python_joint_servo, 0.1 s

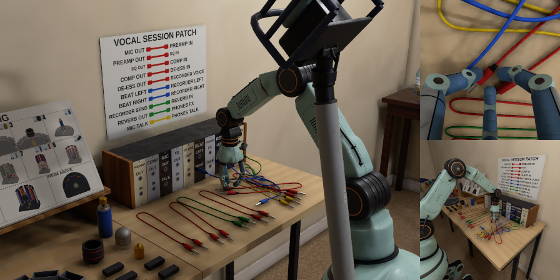R joints 6 22 95 1 52 -162, 495 -50 31, 0 -1 -100, -91 41 0, 22, tips 0 -19 147, 17 10 146, -17 9 147. Torso joints 131. Base. Camera -597 1187 782, 65 -68 -33, -72 -69 0
arm.servo_j([0.096, 0.383, 1.653, 0.017, 0.902, -2.828])
arm.gripper.move(0.022)
arm.move_thumb(0.000, -0.019, 0.147)
arm.move_index(0.017, 0.010, 0.146)
arm.move_middle(-0.017, 0.009, 0.147)
torso.move(0.131)
base.move(0.000, 0.000, 0.000)

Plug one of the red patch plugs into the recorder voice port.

arm.servo_j([0.094, 0.398, 1.651, 0.018, 0.888, -2.827])
arm.move_thumb(0.000, -0.019, 0.146)
arm.move_middle(-0.017, 0.010, 0.147)
